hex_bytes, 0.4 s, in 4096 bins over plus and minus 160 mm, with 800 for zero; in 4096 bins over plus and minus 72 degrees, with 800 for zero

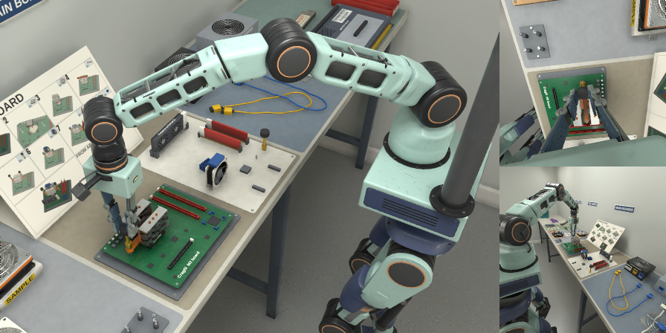R -254 885 765, 0 100 0, -94 0 34, 24. Base. Camera 1008, 1 68 73, 100 -2 0

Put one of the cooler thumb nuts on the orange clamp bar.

80C7FD8007FD801AC4EA6800800800
